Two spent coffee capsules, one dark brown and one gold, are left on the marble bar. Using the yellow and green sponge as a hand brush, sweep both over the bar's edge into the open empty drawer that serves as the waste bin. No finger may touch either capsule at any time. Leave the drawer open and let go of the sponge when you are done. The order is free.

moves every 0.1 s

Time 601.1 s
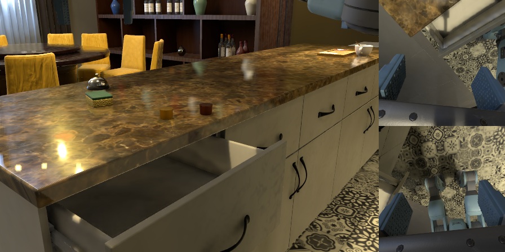C519 R628515515500600500600500508094e724481490 L462507402500600500600500507094e532476472

hold
L498504509501499500500
L494511524502497500500
L491516537503496500500
L489520545504495501500
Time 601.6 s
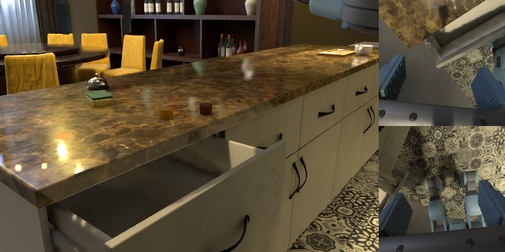C519 R628515515500600500600500508094e724481490 L459512414500600504599500512094e536479474

L488521548505494501500
L488521548505494501500
L487521548505494501500
L487521549504494501500
L488521549504495501500
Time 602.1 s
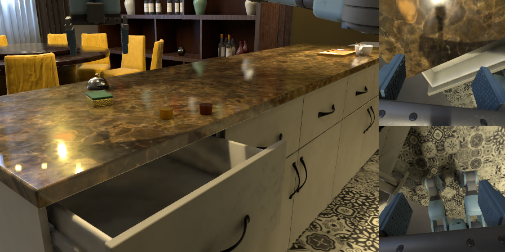C519 R628515515500600500600500508094e724481490 L452524441498599511597500523094e544485477

L488521549505495502500
L487520548505494502500
L487521548505494502500
L487521549505494502500
L487521549505494502500
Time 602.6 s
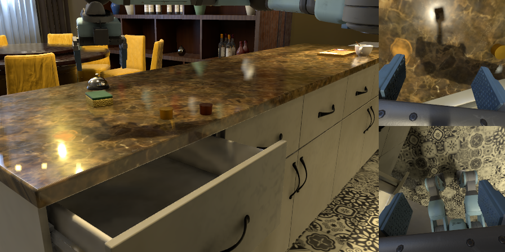C519 R628515515500600500600500508094e724481490 L446535468493598519594500534094e547490478

L487521548504495502500
L487521548504495502500
L487521548505494502500
L487520548505494502500
L487520548504494503500
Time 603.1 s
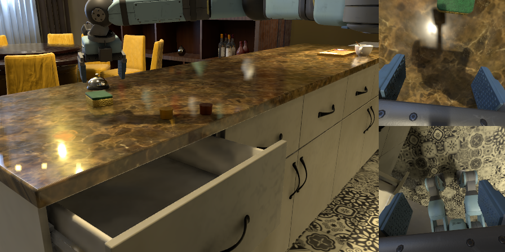C519 R628515515500600500600500508094e724481490 L439547494488596526590499544094e545495478

L486520548504494503500
L488518541504495502500
L490514531503496502500
L493507519502498502500
L497502508
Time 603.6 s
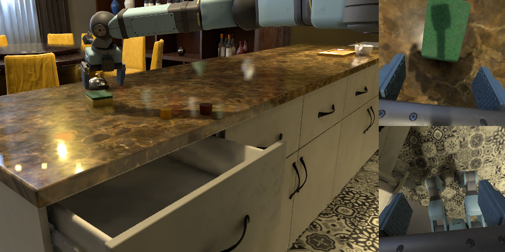C519 R628515515500600500600500508094e724481490 L435555512483594529587500550094e540501476

hold
hold
L498500502
L492505512
L485511523500500500494
L481519528
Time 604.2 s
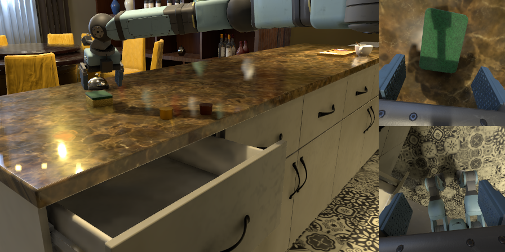C519 R628515515500600500600500508094e724481490 L432557517483594529587500550094e534503474

L482524528501499500487
L488525518
L495522507
L499513501
hold
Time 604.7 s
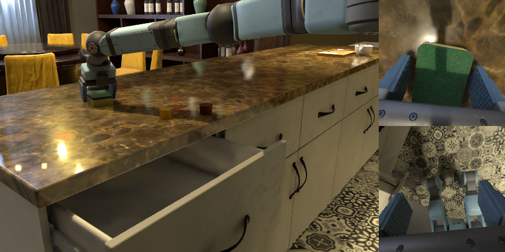C519 R628515515500600500600500508094e724481490 L426568525483594530586500551081e524510469

hold
L500500500500500500469
L500501500
hold
hold
hold
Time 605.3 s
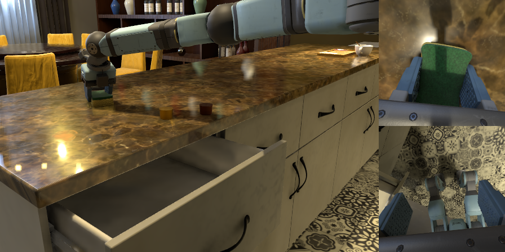C519 R628515515500600500600500508094e724481490 L426568525483594530586500551052e524510469

hold
hold
hold
L509487494500498500500
L519474488500495500500
L532472482500493500500e550487520
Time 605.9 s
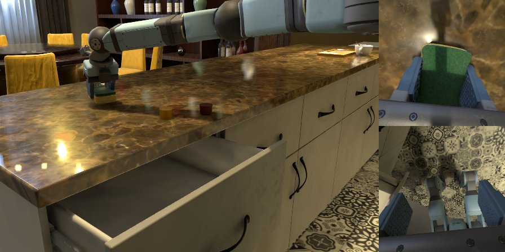C519 R627515515500600500600500508094e724481490 L429565523482594530585499553052e531506473

L541479475499492500500
L545489472499492500500
L546496471500493500500
L548499471500494500500
L547498472499494500500
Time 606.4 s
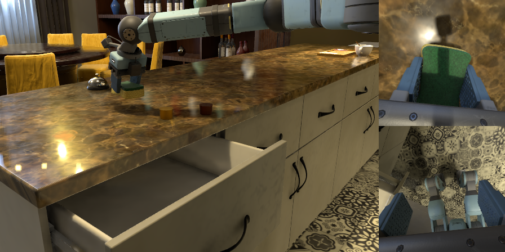C519 R628515515500600500600500508094e724481490 L454557508478594527577500564052e563503480

L539499476499494500500
L528500482499496499500
L514501490
L504500497
hold
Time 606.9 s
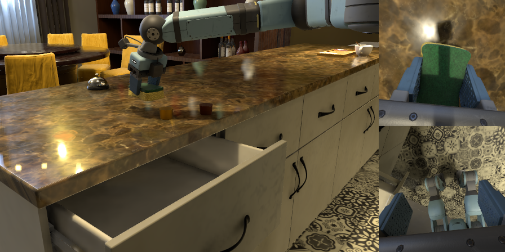C519 R628515515500600500600500508094e724481490 L467557500477594525573500569052e576501480

hold
L500512500
L501524499
L505527494
L512522489
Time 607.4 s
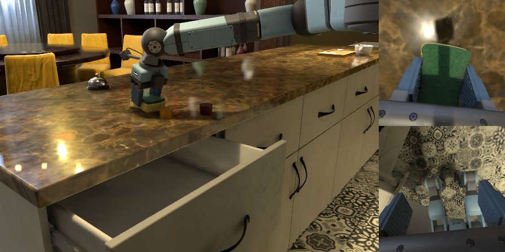C519 R628515515500600500600500508094e724481490 L468566498477594524573500569052e577505480

L519512481
L523502476
L526500473
L526501474
L525500474
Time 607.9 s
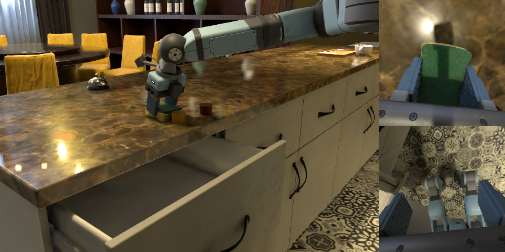C519 R628515515500600500600500508094e724481490 L481568485477594525573500569052e589507478

L525500474
L525500474
L524500474500499500500e516479497
L521500478e507458501
L517498484500501500500e502454501
